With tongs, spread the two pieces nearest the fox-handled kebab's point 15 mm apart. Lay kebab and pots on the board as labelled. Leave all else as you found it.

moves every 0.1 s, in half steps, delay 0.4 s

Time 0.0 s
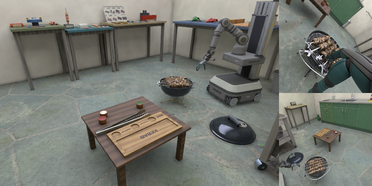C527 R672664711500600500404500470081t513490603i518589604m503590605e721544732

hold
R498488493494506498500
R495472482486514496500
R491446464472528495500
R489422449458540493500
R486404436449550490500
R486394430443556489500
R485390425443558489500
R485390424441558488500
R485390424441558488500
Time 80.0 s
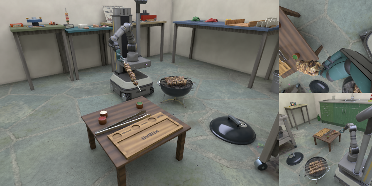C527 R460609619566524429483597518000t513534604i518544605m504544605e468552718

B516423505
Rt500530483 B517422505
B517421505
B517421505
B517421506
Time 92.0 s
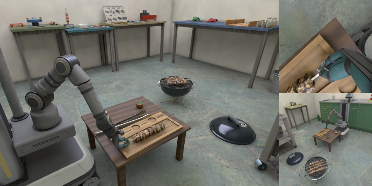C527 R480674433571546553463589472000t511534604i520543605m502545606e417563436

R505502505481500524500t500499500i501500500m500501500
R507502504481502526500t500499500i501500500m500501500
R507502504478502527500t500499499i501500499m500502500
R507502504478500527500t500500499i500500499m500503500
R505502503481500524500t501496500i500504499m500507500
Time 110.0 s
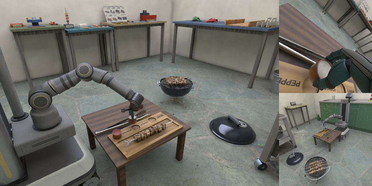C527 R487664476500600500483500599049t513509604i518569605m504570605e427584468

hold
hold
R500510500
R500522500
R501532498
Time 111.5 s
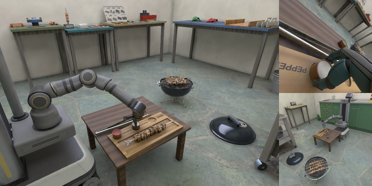C527 R491674474500600500489500599049t513509604i518569605m504570605e430591466

Rt500498500i500502500m500502500
Rt500498500i500502500m500503500
Rt500494500i500505500m500506500
Rt500492500i500508500m500507500
Rt500494500
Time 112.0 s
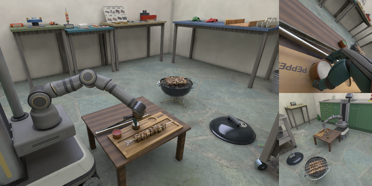C527 R491674474500600500489500599052t513507604i518571605m503572605e430591466

hold
R500496500
R500472500i499500500
R501444504500502500500
R503422528500510500500
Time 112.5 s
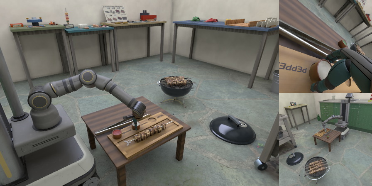C527 R491674474500600500489500599067t513500605i518579605m503579605e430591466

R505418557500520500500
R510438602500534500500
R514462640500546500500
R516482670500554500500
R517492683502558501500
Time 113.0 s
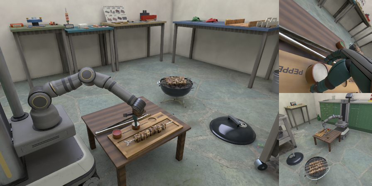C527 R491668475501600500491500600069t513499605i517580605m503580605e429587467

R518494687502560501500
R518496687502562501500
R518496685501562498500
R519496677501558498500
R515496651501548498500
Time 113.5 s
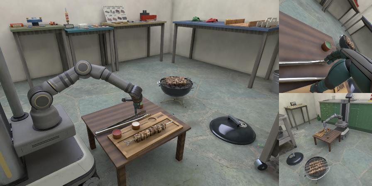C527 R494660500500600499519501598069t513499605i517580605m503580605e421582478

R512496617502538499500
R507498574
R504500538502512499500
hold
R501500504
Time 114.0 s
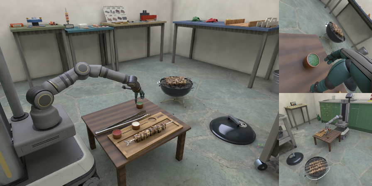C527 R497660534499600499555501584069t513499605i517580605m503580605e414589490

hold
hold
hold
hold
hold
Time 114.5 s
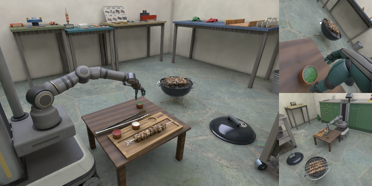C527 R498660543500600500563500578069t513499605i517580605m503580605e413595492

R499498498
hold
hold
hold
hold
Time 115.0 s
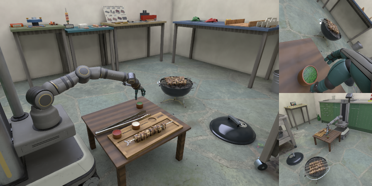C527 R498660543500600500563500578069t513499605i517580605m503580605e413595492

R499518502
R498538506
R496556507
R495562509
R497562505
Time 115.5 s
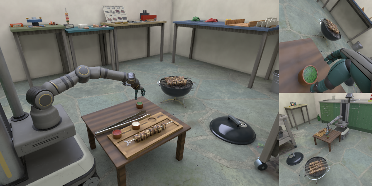C527 R498659543500600500563500578069t513499605i517580605m503580605e413594492

R499556504
R501550502
R500544500
R500530500
hold
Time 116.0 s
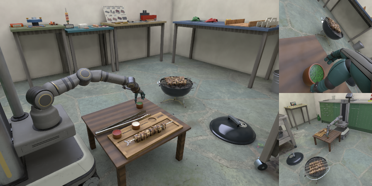C527 R497669544500600500563500578069t513499605i517580605m503580605e414600493

hold
hold
hold
Rt500503500i500498500m500497500
Rt500505500i500495500m500495500
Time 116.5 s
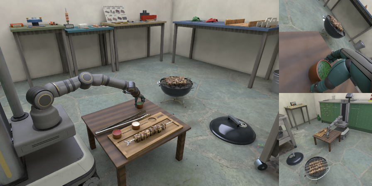C527 R497677545500600500563500578069t513499605i517580605m503580605e416605492

Rm500495500
Rt500505500i500495500m500495500
Rt500505500i500495500m500495500
Rt500505500i500495500m500495500
Rt500504500i500495500m500495500
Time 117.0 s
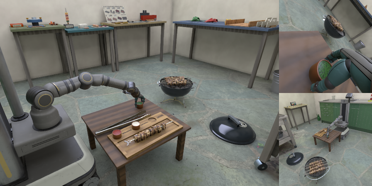C527 R497677545500600500563500578064t513501605i517578605m503577605e416605492

Rt499500500i500495500m500499500
Ri501500500
Rt500507500i500498500m500498500
Rt501513499i500495499m500496499
Rt501516499i500492499m500495499
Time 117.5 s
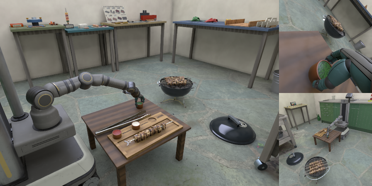C527 R497677545500600500563500578051t513507605i517570605m503571605e416605492

R500494500t501514499
R500474500t501515498i500490499m500493499
R501448496
R509424482
R519414460
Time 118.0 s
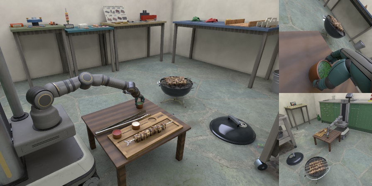C527 R497677545500600500563500578049t513508604i518569605m503570605e416605492

R535432423
R549458389
R559480365
R564492354
R565496350
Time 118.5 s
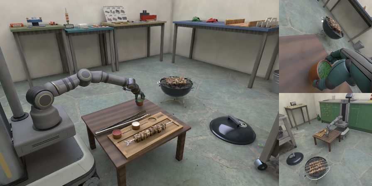C527 R498668543500600500563500578049t513508604i518569605m503570605e415599492

R563500351
R561504359
R555512372
R541526403
R525536438
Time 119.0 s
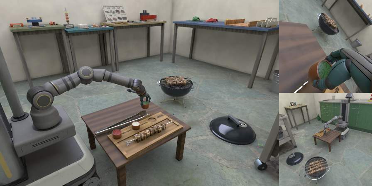C527 R509663519500600500563500578049t513508604i518569605m503570605e421593484

R512534470
hold
hold
hold
hold
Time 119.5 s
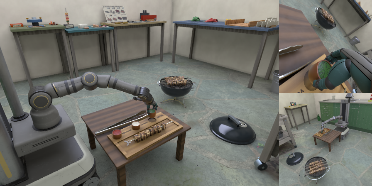C527 R519666496500600500563500578048t513508604i518569605m503570605e429598472

hold
R500510500
R499522502
R498532501
R498532501
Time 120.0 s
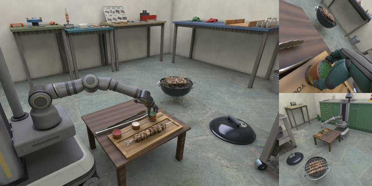C527 R519669495500600500563500578048t513508604i518569605m503570605e430600470

R500522500
Rt502514499i498491499m501494499
hold
hold
hold
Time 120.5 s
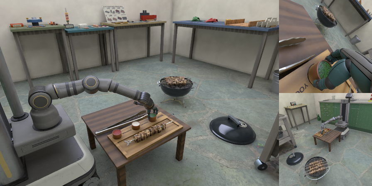C527 R519673495500600500563500578048t513508604i518569605m503570605e430602470

Rt500507500i500495500m500497500
Rt499500500i501500500m500501500
Rt500499500i500501500
Rt500499500i500502500m500502500
Rt500498500i500502500m500502500
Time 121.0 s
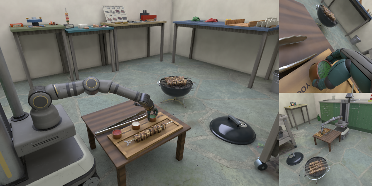C527 R519674495500600500563500578049t514508604i517569605m503570605e431603470

Rt500497500i500503500m500503500
Rt499492500i500508500m500508500
Rt499493500
Rt499496500
hold
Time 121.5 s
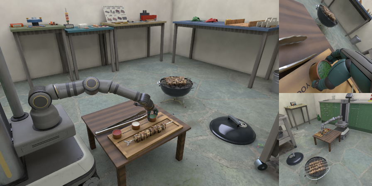C527 R519674495500600500563500578053t514506605i517571605m503572605e431603470

R500486500
R500464500
R497434497
R494410490
R485394471
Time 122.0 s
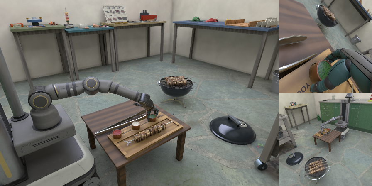C527 R519674495500600500563500578068t513499605i517579605m503580605e431603470

R474384443
R462380419
R453378405
R450380395
R448380393
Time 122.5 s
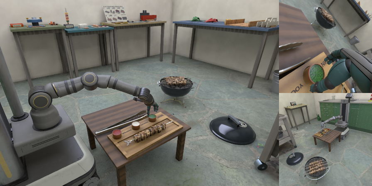C527 R519663494500600500563500578068t513499605i517579605m503580605e429595471

R448380393
R450384395
R455398407
R465418424
R475444448
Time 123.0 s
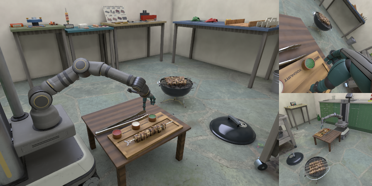C527 R511640477501600500563499578068t513499605i517579605m503580605e422576470

R485468471
hold
hold
hold
hold
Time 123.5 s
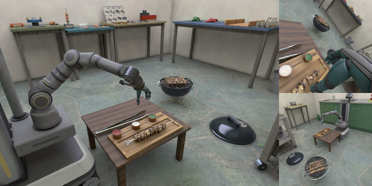C527 R502621460500600500563500578068t513499605i517579605m503580605e416564464

hold
hold
R502500501
hold
R501500502
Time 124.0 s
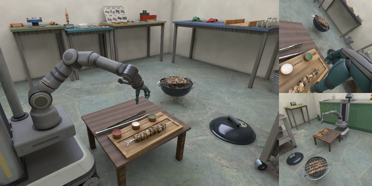C527 R501620458500600500563500578068t513499605i517579605m503580605e415564464

hold
hold
hold
hold
hold
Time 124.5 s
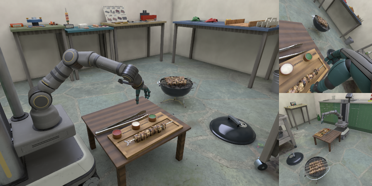C527 R502620458500600500563500578068t513499605i517579605m503580605e415564464

hold
hold
hold
hold
hold
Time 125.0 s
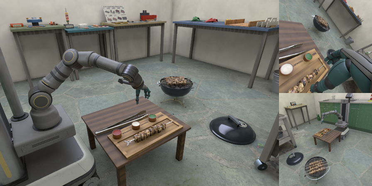C527 R502620459500600500563500578068t513499605i517579605m503580605e415564464

hold
hold
hold
hold
hold
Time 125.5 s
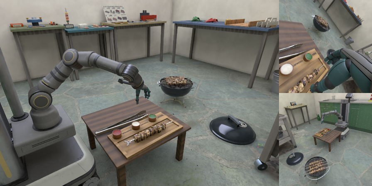C527 R502620459500600500563500578068t513499605i517579605m503580605e415564464

hold
hold
hold
hold
hold
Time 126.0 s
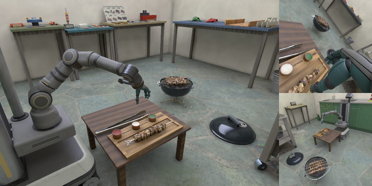C527 R502620459500600500563500578068t513499605i517579605m503580605e415564464

done
